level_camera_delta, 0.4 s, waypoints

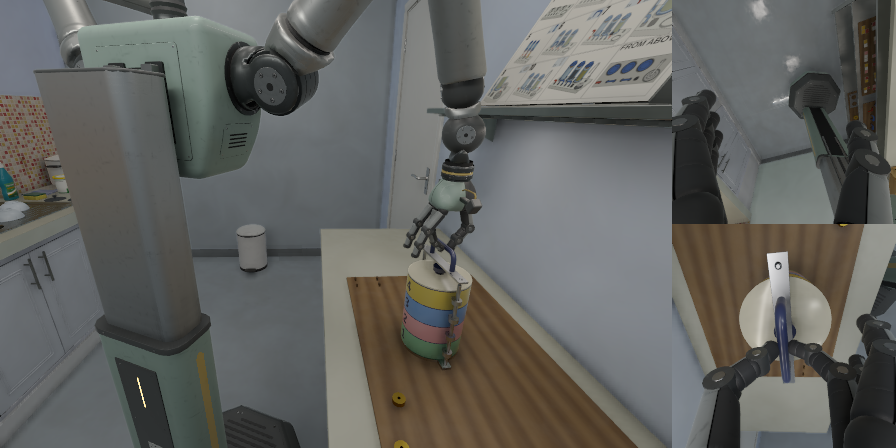R 245 269 607, 2 100 3, -99 2 -15, 6, tips 0 -13 144, 23 78 145, 0 10 146, -23 78 145. L -543 -4 1180, 0 100 0, 94 0 -34, 126, tips 0 76 145, 23 -74 147, 0 -74 147, -23 -74 147. Base. Camera 1367, 1 35 94, 100 -2 0

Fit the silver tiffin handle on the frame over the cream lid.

R500507500500500500494t500511495i500500500m500482491r500500500 L500500500500500500500 B500500500
